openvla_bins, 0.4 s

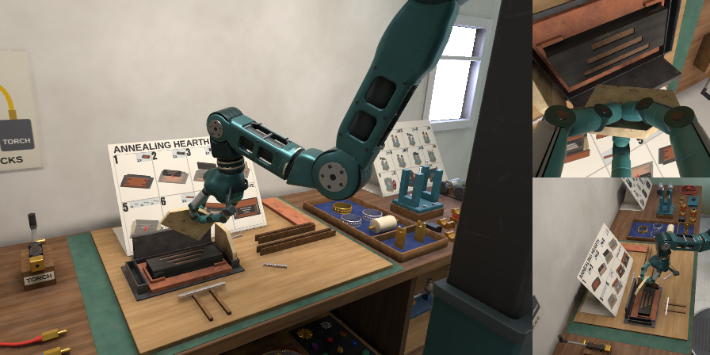R -157 93 917, -56 69 46, -79 -62 -2, 6, tips 0 -7 148, 6 4 148, -17 10 152. Base. Camera 1320, 3 -95 -30

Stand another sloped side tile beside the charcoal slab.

112 120 121 161 64 65 9 128 128 128 128 128 128 128 128 128 128 128 128
